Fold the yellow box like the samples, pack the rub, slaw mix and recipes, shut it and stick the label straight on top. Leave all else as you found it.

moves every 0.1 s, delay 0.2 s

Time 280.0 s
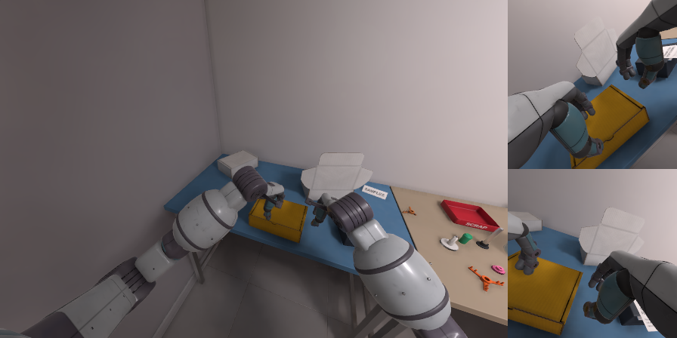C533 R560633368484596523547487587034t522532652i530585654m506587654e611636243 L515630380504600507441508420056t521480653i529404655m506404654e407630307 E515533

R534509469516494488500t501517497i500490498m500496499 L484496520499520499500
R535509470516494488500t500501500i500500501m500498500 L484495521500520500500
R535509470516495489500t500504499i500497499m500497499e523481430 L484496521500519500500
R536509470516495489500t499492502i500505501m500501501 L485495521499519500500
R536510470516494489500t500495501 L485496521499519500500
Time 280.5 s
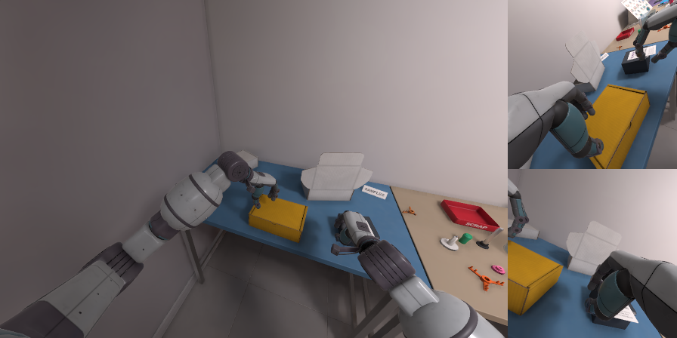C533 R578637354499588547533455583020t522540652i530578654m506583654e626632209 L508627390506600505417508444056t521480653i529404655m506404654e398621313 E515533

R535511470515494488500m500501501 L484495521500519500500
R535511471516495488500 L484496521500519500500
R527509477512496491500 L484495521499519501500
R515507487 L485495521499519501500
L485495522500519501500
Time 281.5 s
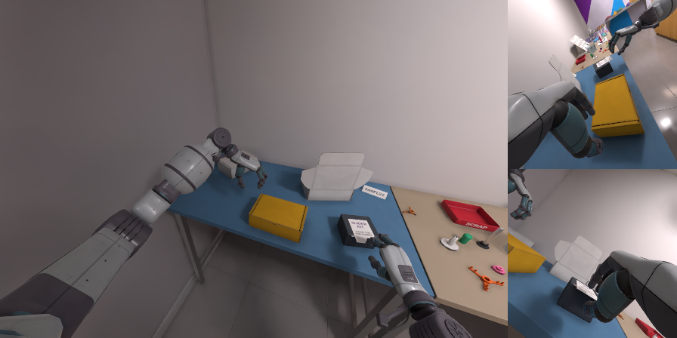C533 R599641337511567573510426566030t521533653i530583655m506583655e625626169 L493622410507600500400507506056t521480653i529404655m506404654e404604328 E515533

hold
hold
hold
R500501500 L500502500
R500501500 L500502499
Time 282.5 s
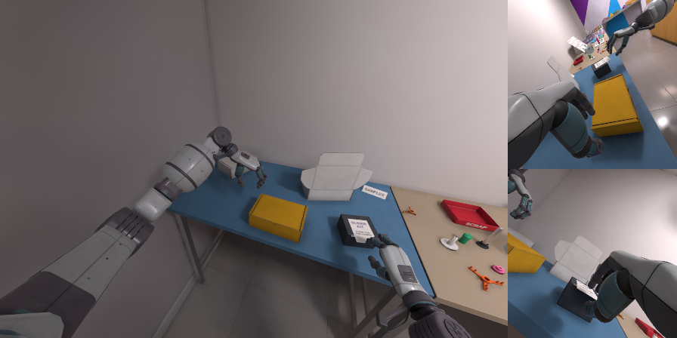C533 R599641337511567573510426566030t521533653i530583655m506583655e625626170 L493622410507600499400507507056t521480653i529404655m506404654e404604329 E515533

R505505523e503506522
R504505522e502505520
R503503518e501504517
R502500514e501502514
R502501511e502501511 L499501499
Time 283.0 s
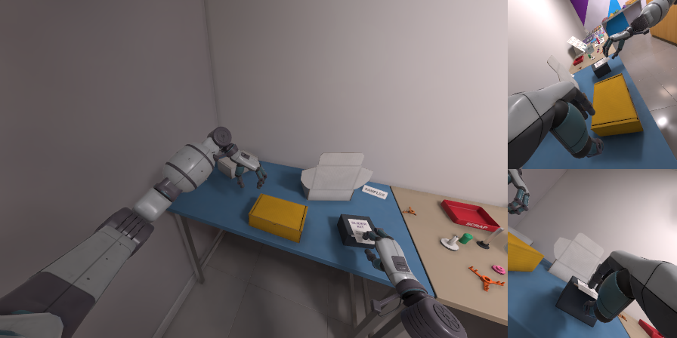C533 R601643345511567573510426567030t521533653i530583655m506583655e625628177 L493622410506600499400506507056t521480653i529404655m506404654e404604329 E515533

R501500510e502502510
R501500507e501501506
Re500501502
hold
hold
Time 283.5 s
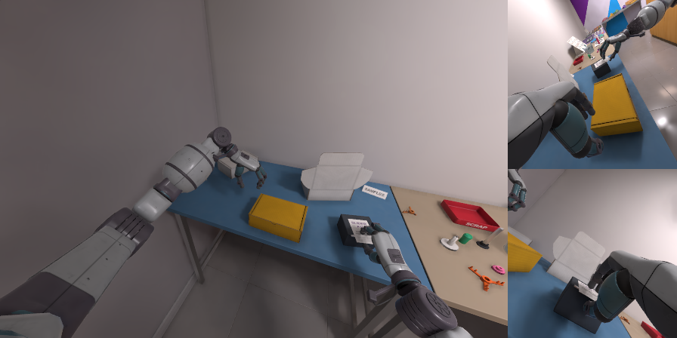C533 R602643351511567573510426567030t521533653i530583655m506583655e626629183 L492622410506600499400506507056t521480653i529404655m506404654e404604329 E515533

hold
hold
Rt500502500i500498500m500498500
Rt500505500i500495500m500495500
Rt500505500i500495500m500495500
Rt500504500i500495500m500495500
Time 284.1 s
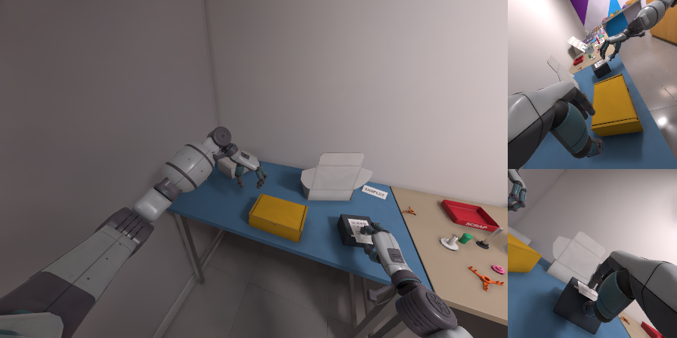C533 R602643351511567573510426566030t521533653i530583655m506583655e626629183 L492622410507600499400507507056t521480653i529404655m506404654e404604329 E515533

Rt500504500i500495500m500495500
Rt500504500i500495500m500495500
Rt500504500i500494500m500494500
Rt500504500i500494500m500494500
Rt500504500i500494500m500494500
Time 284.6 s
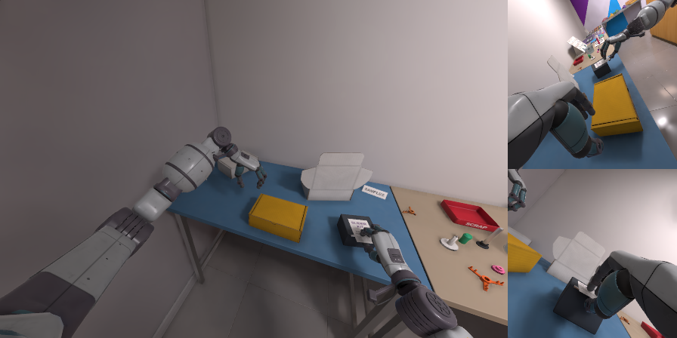C533 R602643351511567573510426566016t522540653i530575655m506575655e626629183 L492622410507600499400507507056t521480653i529404655m506404654e404604329 E515533

Rt500504500i500494500m500494500
Rt500505500i500499499m500499499
Rt500503499i500497498m500497498
R501502501500500500500t500506498i500495498m500496498
Ri500494498
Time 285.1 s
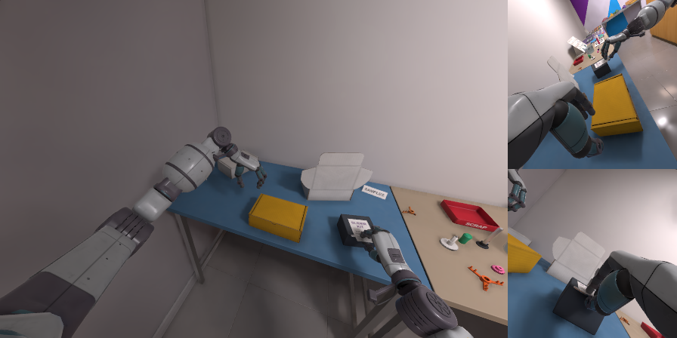C533 R602643351511567573510426566005t522544654i530569656m506569656e626629183 L492622410507600499400507507056t521480653i529404655m506404654e404604329 E515533

hold
hold
R500498499m500496498 Lt500496500i500504500m500503500
R500493497t501505498 Lt500495500i500505500m500504500
R499488495i500495498 Lt500495500i500505500m500504500
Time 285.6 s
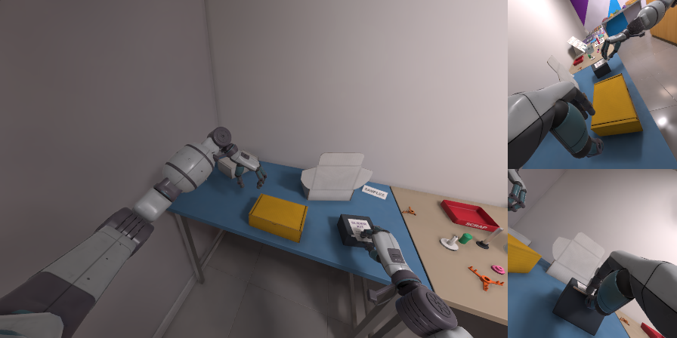C533 R602643351511567574510425566003t522546653i530568654m506569655e626630183 L493622410507600499400507507056t521480653i529404655m506404654e404604329 E515533

R499484492i500494499 Lt500496500i500505500m500504500
R498481491e513485497 Lt500496500i500505500m500504500
R499479492i499497499e515483497 Lt500496500i500505500m500504500
R499476492e515483497 Lt500496500i501505500m500504500
R499474492t500504499e515483497 Lt500496500i501505500m500504500
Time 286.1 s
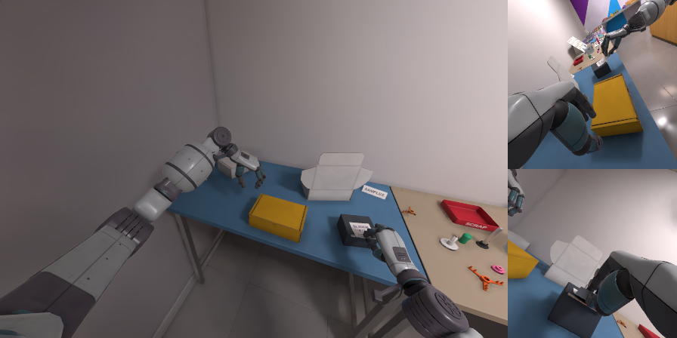C533 R601636348511567573510426566000t522547652i530564654m506566654e629626182 L492622411507600499400507507041t521473653i529413655m506410654e404604329 E515533

R498469491501500500500e515482497 Lt500496500i500505500m500504501
R496464493502500499500e514483500 Lt500495500i500505500m500504501
R487465499503501499500e506495509 Lt500495500i500505500m500505500
R476470507503502499500e495512521 Lt500495500i500505500m500506500
R463483518503504500500e479533535 Lt500495500i500505500m500506500
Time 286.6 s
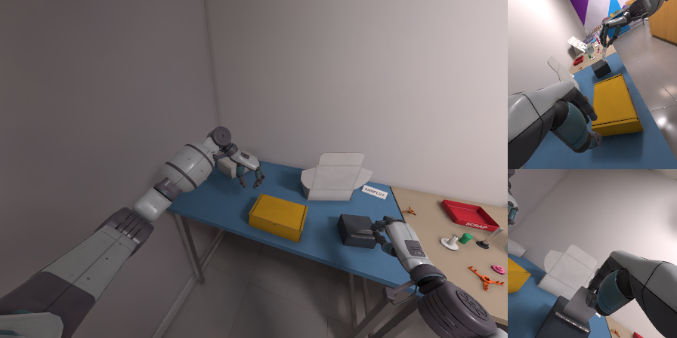C533 R600621344512566574510425565000t522548652i529565654m506566654e637617180 L492622410507600499400507507027t522467653i530421655m506417655e404604329 E515533

R453495525503505500500e466546545 Lt500495500i500506500m500506500
R448501529502505500500e455551550 Lt500495500i500506500m500506500
R447502529502505499500e450548549 Lt500495500i500506500m500506500
R448501529502505499500e446542548 Lt500495500i500506500m500506500
R448502528502505499500e445537545 Lt500495500i500505500m500506500
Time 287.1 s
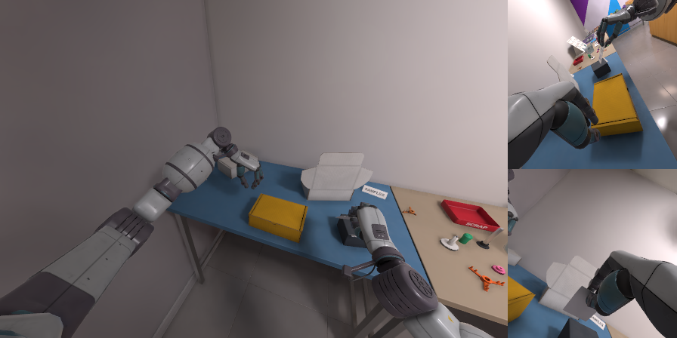C533 R580615354517563576514422561000t522548652i529565654m506566654e626632197 L492622410506600499400506507010t522459653i530430655m506426655e404604328 E515533

R449502528502504500500e443532543 Lt499495500m500506500
R448503528502504500500e443527541 Lt499495500
R449503528502505499500e442522539 Li500501499m500501499
R448502528502505499500e442517538 Lt501492497i500506497m500503498
R449502528502505500500e443512536 Lt502483494i499511495m500506497
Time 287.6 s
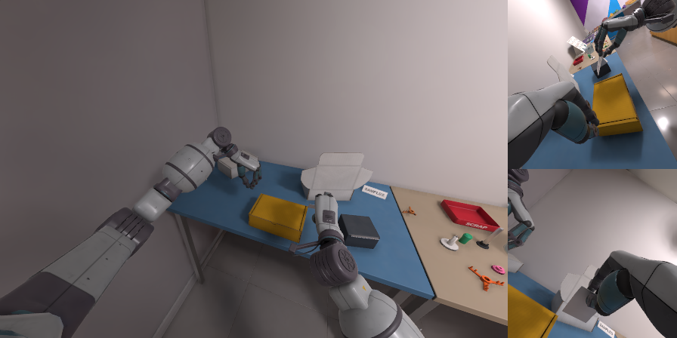C533 R554616369524560576518420557000t522548652i529565654m506566654e598650221 L492622410506600499400506507000t521452654i530435655m506435655e404604329 E515533

R449503528502505500500e455504540 Lt503478491i499515494m500508497
R449502528502504499500e477492548 Lt502487496i499510497m500503499
R453505526502504499500e486487548 Lt501496498i500504498m500499500
R467513520502503500500e487492530 Lt501501500i500501500m500498501
R480520511e487499510
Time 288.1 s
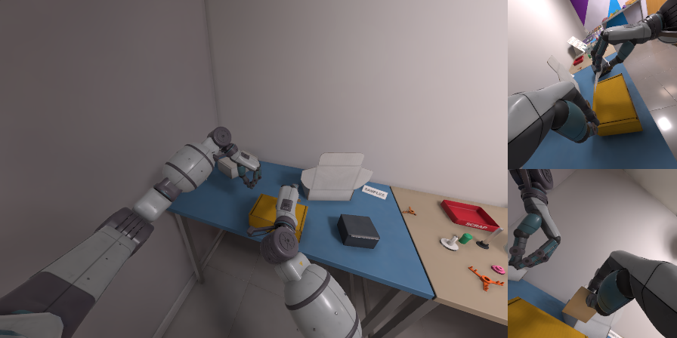C533 R529616383532557576521418552000t522548652i529565654m506566654e575654241 L492622410506600499400506507000t521448653i530436655m506439653e405604329 E515533

R492516504 Li500501500
R498506500500500500500
Li500501499
hold
hold
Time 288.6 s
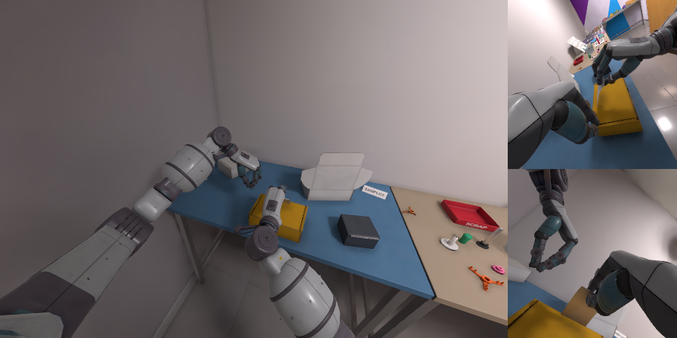C533 R522622387534556576523417551000t522548652i529565654m506566654e570652249 L492622410507600499400507507000t521451653i530436655m506437654e404604329 E515533

R502505501 L521504497
R503510501499499500500 L541509493
R501516497498499501500 L556512490t501498499i500502500
R499516492497500502500 L555512491
R496517489496500502500 L552511491
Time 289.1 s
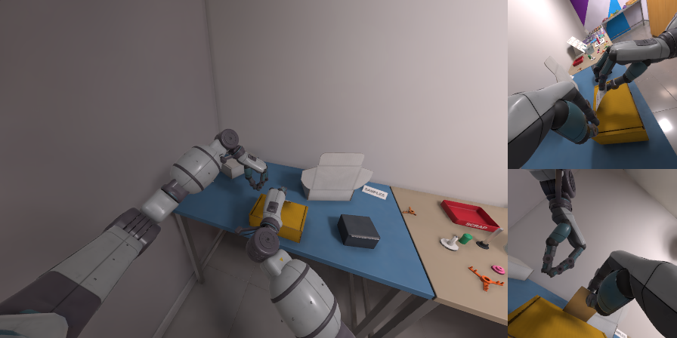C533 R523625387534556575523417552000t522548652i529565654m506566654e571652248 L503625409506600499400507507000t521450653i530435654m506437654e409605330 E515533

R495518489494500502500 L545513491501499499500
R496519492493500503500e498503493 L534513491i499502499
R497518494493500503500e497502496 L524514491
R498512497495500502500e498501498 L515514491
R499506499 L511514492
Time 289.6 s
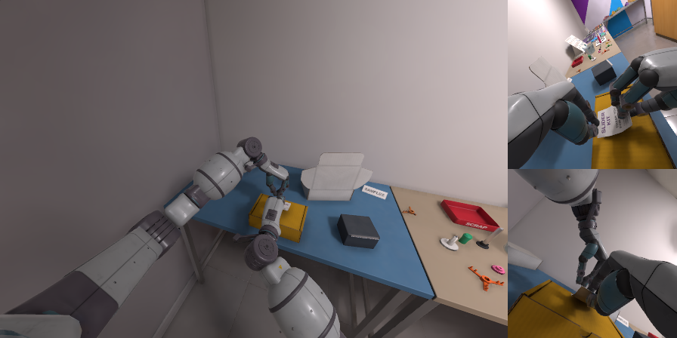C533 R521634383531564570526423559000t522548652i529565654m506566654e569655244 L525631404507600500400507506000t521451652i530436655m506437654e423609331 E515533

L509513492
L508513493
L505511496
L502508499
L500506500
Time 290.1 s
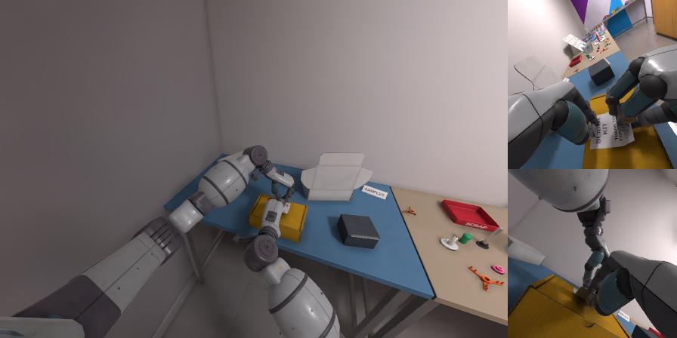C533 R520637382530567568527425561000t522548652i529565654m506566654e568655243 L530637400507600500400507506000t521451652i530436655m506437654e425613329 E515533

L500507500
Lt501493498i500505498m500501499
L500506500t503481493i500512494m501505497
Lt504471487i499519491m501509495
Lt505471487
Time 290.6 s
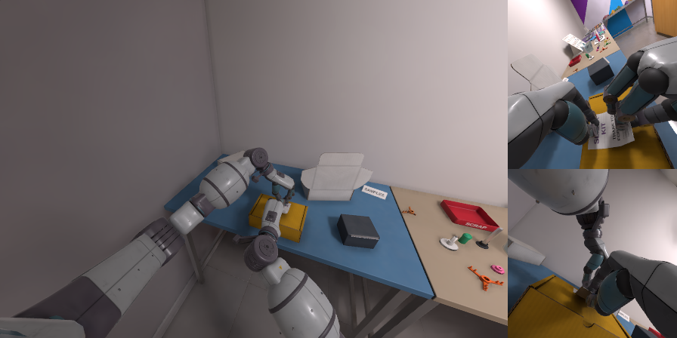C533 R521637382530567568527425561000t521548652i529565654m506566654e568655243 L530639401507600500400507506000t520450652i530437654m506438653e426614328 E515533

Lt504479491i500514494m500505498
Lt504486494i503510496m500502499
L500504501t505477489i502517492m501506497
R500498501 Lt505474487i498518491m501507496
Lt505474488i495516492
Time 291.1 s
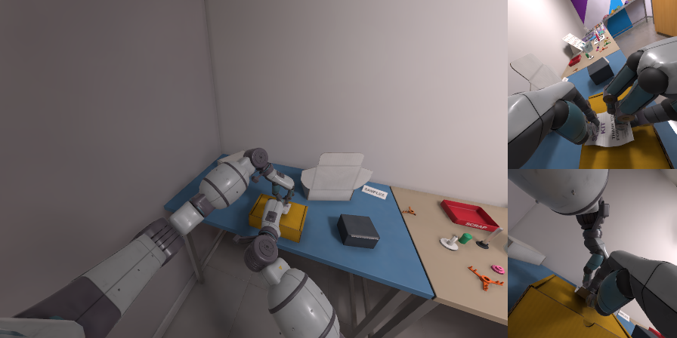C533 R521637382530567568527425561000t521548652i529565654m506566654e568655243 L530639401507600500400507506000t520447651i531437654m505439653e426614328 E515533

Li494512494
Lt506477490i497515493
hold
Lt507477490i498518492
Rt500502499i500498499m500500501 Li502519491
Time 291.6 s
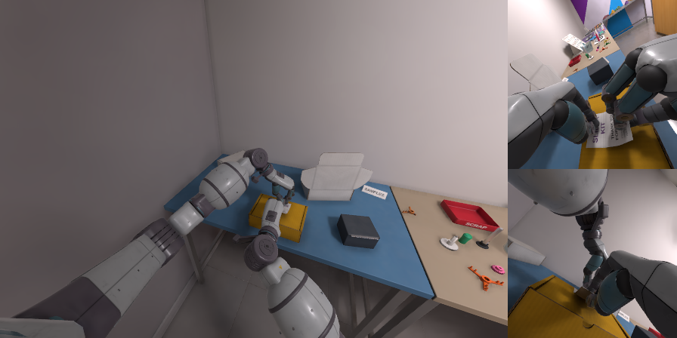C533 R521636382530567568527425561000t521548652i529565654m506566654e568655243 L530639400507600500400507506000t517444650i528438653m505438653e425614328 E515533

Rt499500500i500499500m500499500
Rt500499500i500501500m500501500 Lt506480491i498515493m501507497
Rt500499500i500501500 Lt505487494i500511495m501505498
Rt500499500i500502500m500502500 Lt504494497i500506497m500502499
Rt500498500i500502500m500502500 Lt502502500i499500500m500499501
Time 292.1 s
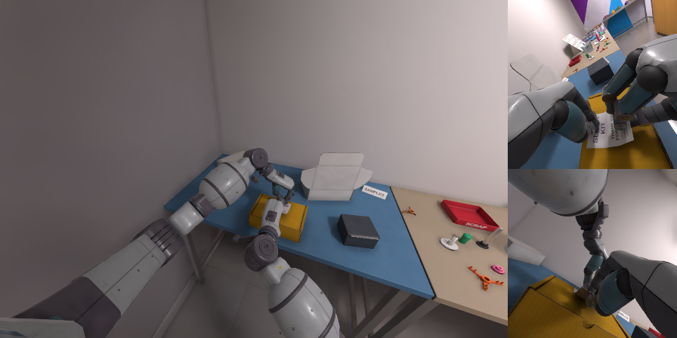C533 R520636382530567568527425561000t521546652i529566654m506566654e568655243 L530639400507600500400507506000t518442650i532439654m505438653e425614328 E515533

Rt500494500i500505500m500506500 Lt501507501i500497501m499497502
Rt500490500i500509500m500509500 Lt501507501
Rt500490501 Li501497501m499497502
Rt500492501i500505501m500505501 Lm499496502
Rt500495501
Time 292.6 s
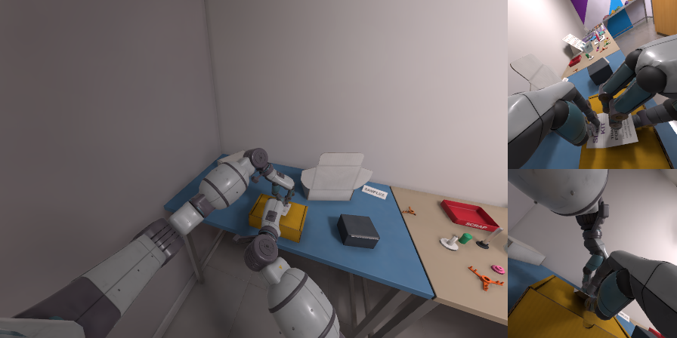C533 R521636382530567568527425561015t521539652i529573654m506574654e568655243 L530639400507600500400507506000t518446649i532438654m504438653e425614328 E515533

Ri501501500
hold
Ri500501500 Lt501496499i500501500m500499501
Rt500501500 Lt503483495i499509496m501503499
Lt505473489i498517492m501507497
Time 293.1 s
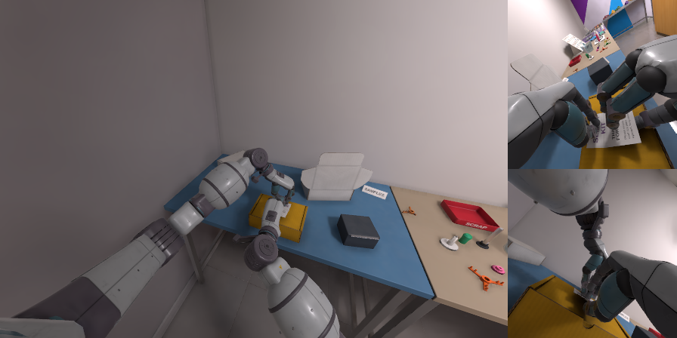C533 R521636382530567568527425561024t521533653i530577654m506577655e568655243 L530639400507600500400507506000t519450650i532437654m504437653e425614328 E515533

R499500496t500502500 Lt505474489i497517491m501508496
R496500490t500502500 Li494512494
R494500484 Lt504484493
R494500481499500500500t500501500 Lt506484493i498514494m503507497
R505499483498499501500t500502500e511501488 Li494508496m503507497
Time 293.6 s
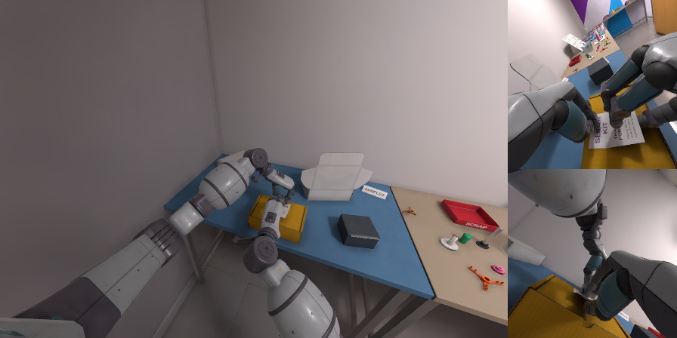C533 R519636380530567568527425561022t522535653i530577655m506577655e568655242 L530639400507600500400507506000t519436647i534443652m503438652e425614328 E515533

R521497487497497501500t500503500e526498488 Lt503490495i497509496m502506498
R535496491496495502500e538494488 Lt503497498i501508496m502505498
R541496493495495502500e541492487 Lt501504500i499503499m501502499
R540496495495495502500e541489489 Lt499510503i498497502m500499501
R536498496495495501500e539488489 Lt498515504i499493503m500497502
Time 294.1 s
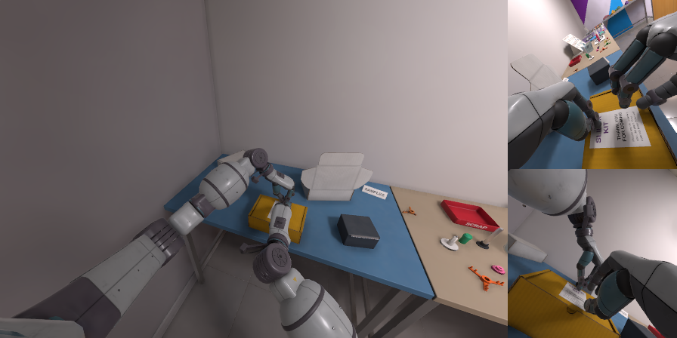C533 R527635372526570566525429566019t522538653i530577655m506577655e576655236 L530639400507600500400507506000t521434646i534443652m505439653e425614328 E515533

R528503498496496501500e530491491 Lt498514504i501494502m500497502
R517506500e516495493 Lt498514504i502494502
R506510502e505499496 Lt497514504
R501510503 Li502493503m499496502
R500509503 Lt496514503i503492503
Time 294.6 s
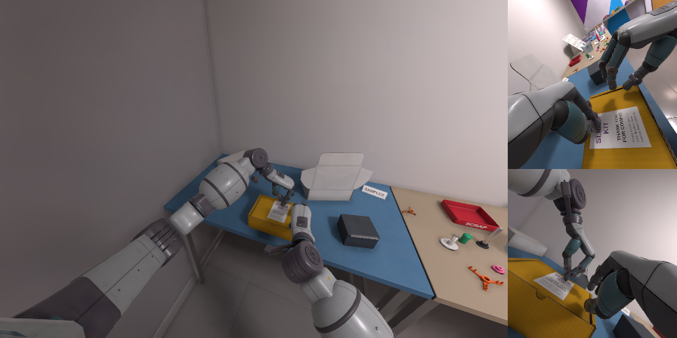C533 R541636371520574564522433571019t522538653i530577655m506577655e592651231 L530639401507600500400507506000t520436645i533442653m505439653e425614328 E515533

hold
Lm499496503
Lt496513504
Rt499497501
Rt499496501 L499503499
L496504493
Rt499495501 L493504487
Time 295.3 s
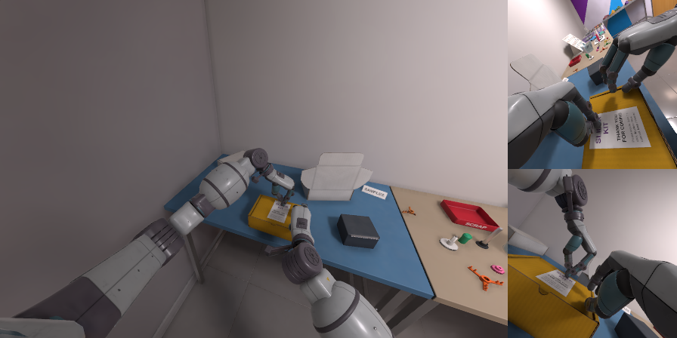C533 R541638372520574564522433571016t522541653i530577655m506577655e592651230 L530639401507600500400507506000t520438644i533443653m504440653e426614328 E515533

L491504482
Rt500494501 L491504481e483506492
L492505481
Rt501494501 L492505481
Rt502494501 L492505480
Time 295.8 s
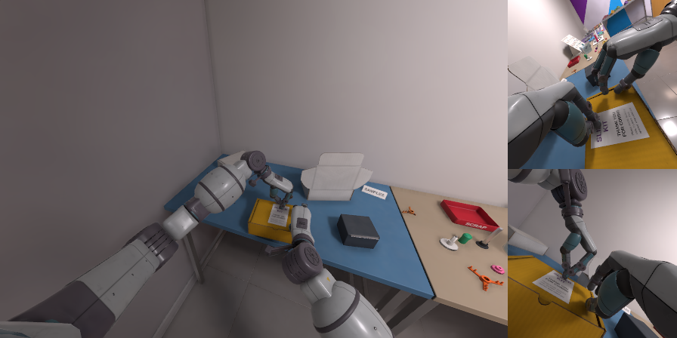C533 R541638372520574564522433571016t520541653i530577655m506577655e592651230 L527639395507600501400507506000t519438644i533443653m504439653e420616325 E515533

Rt502493502 L491505480
L492505481m499495503
Rt502492502 L492506481
L492506481
Rt503492502 L492506482
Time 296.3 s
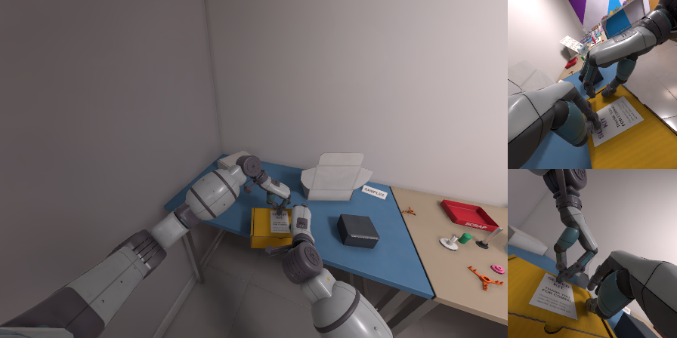C533 R541638372520574564522433571017t520540653i530577655m506577655e592651231 L523639386507600501400507506000t519438644i533443653m504440653e412619321 E515533

L495506488
Rt503492502
Rt503492502
hold
Rt503492502
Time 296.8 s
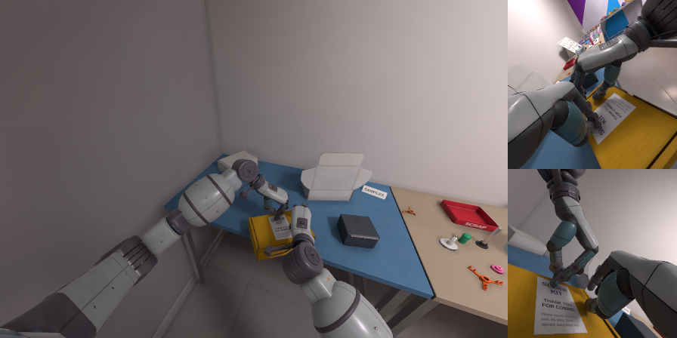C533 R541638372520574564522433571017t521540653i530577655m506577655e592651231 L520640380507600501400507506000t519439644i533443653m504440653e408621318 E515533

L502506504
Rt503491502 L505506510
L508506517
L509506521m499494504
L509506522
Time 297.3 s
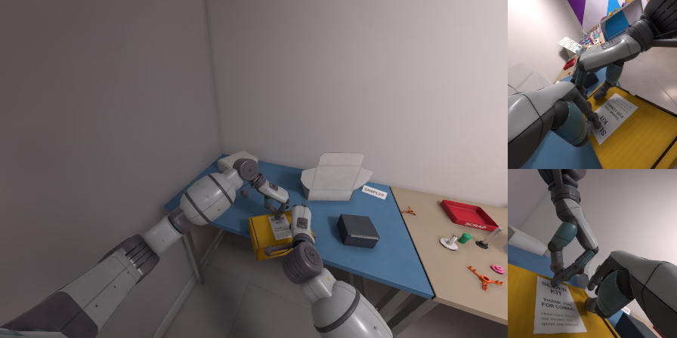C533 R541638372520574564522433571017t522540653i530577655m506577655e592651231 L521640382507600500400507506000t519439644i533443653m504440653e409620319 E515533

Rt501490501 L509506521
Rt499489501 L509506520
Rt497489502 L508507519
Rt496489502 L508507520
R501504501t495489502 L508507520m498494503
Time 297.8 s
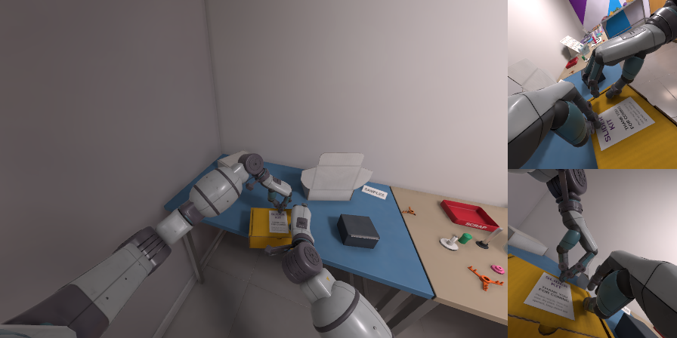C533 R541638372520574564523433571017t526540653i530577655m506577655e592651231 L526639391507600500400507506000t519439644i533443653m504440653e416618323 E515533

Rt495489502 L508507521
Rt495489502 L508507521
Rt495489502 L507506517m499495503
Rt494489501 L504506510
Lt497512504
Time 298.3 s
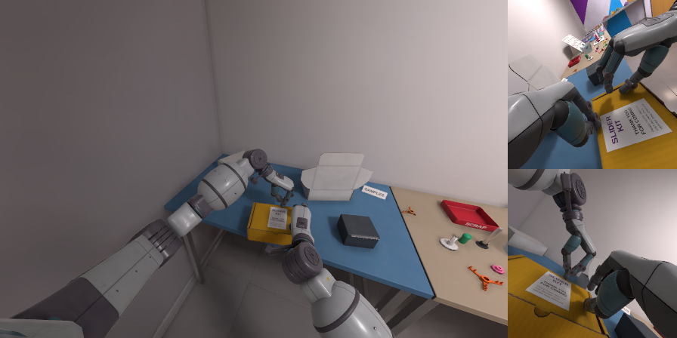C533 R541638372520574564523433571018t524539653i530577655m506577655e592651231 L530639400507600499400507506000t519439644i533443653m503438654e424614328 E515533

Rt494489501 L500506502t497512504
Rt494489501
R501503501 L500504502
R499496496 L500496502
R496489489t495490502 L500488502
R489489476e499503489 L500487502
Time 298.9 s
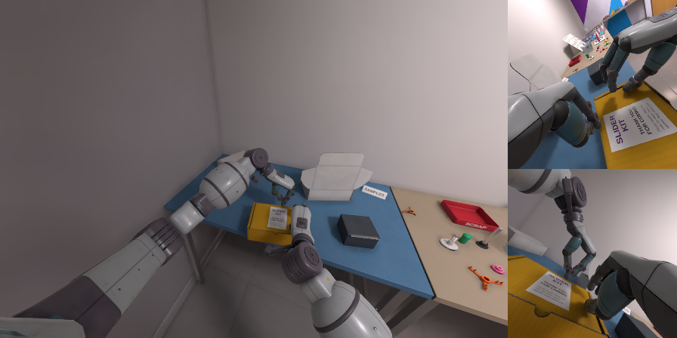C533 R541637372520574564523433571019t521538653i530577655m506577655e592651231 L531639401507600500400507506000t519440644i533443653m503437655e426613329 E515533

R483494463t501502500e497505480 Lt501498500i499502499m501502498
R479501456500500500500t504508499e494508472 Lt503484496i497512496m502507496
R479504458501499500500t504509499e493508470 Lt505474490i496518492m502510494
R476513468503497499500t503506499e494507471 Lt504477491m502509495
R474524479505496498500e495505473 Lt502488495i497504498m502507497
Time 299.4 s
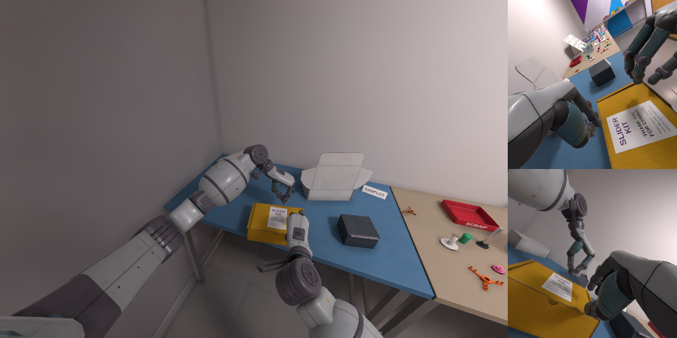C533 R534634356520574564522433571023t519534654i530577655m506577655e590653223 L530636401507600500400507506000t518442647i535442654m503436655e426612329 E515533

R472532487506494498500e496504476 Lt501499499i498499501m502503498
R473532492507493498500e497502481 Lt499506502i498495502m502501499
R475531497506494499500e495503487 Lt498512504i499493502m501499500
R478525504505495499500e493503496 Lt498513505i500494502m501499501
R484516512e492502506 Lt497513504i501494502
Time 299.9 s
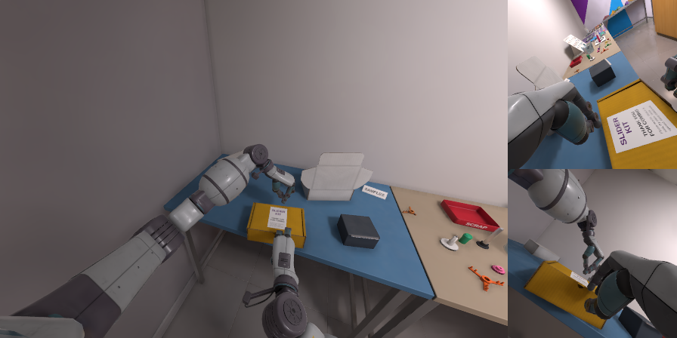C533 R521646348516567572514426565019t521539653i530577655m506577655e588656211 L530636401507600500400507506000t519437645i533442653m504436654e425612329 E515533

R491510516 Li502494502
R497504518 Lt497513503
R501503516 Lt496513503i503494502
R503501515
R504500515 Lm500499500
